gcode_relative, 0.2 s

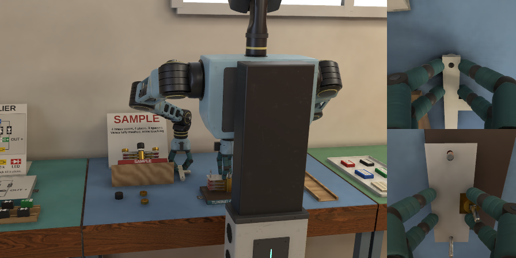R 289 5 79, 0 0 -100, -100 -1 0, 34, tips 18 -25 131, 19 25 131, -19 25 131, -19 -25 131. L 538 138 18, 0 0 -100, -8 -100 0, 13, tips 19 14 130, 19 -15 130, -19 -15 130, -19 15 130. Base. Camera -1187 435 666, 95 -19 -26, -19 -98 2

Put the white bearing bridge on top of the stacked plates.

T1 G91 G1 X0.0 Y0.8 Z2.3 A0.0 B0.0 C0.0 S51.0
T1 M100 (thumb) 0.0 -4.4 0.0
T1 M100 (index) 0.0 5.0 0.0
T1 M100 (middle) 0.0 5.0 0.0
T1 M100 (ring) 0.0 -6.4 -0.1
T2 G91 G1 X-9.1 Y-5.7 Z22.9 A0.0 B0.1 C-3.0 S0.2
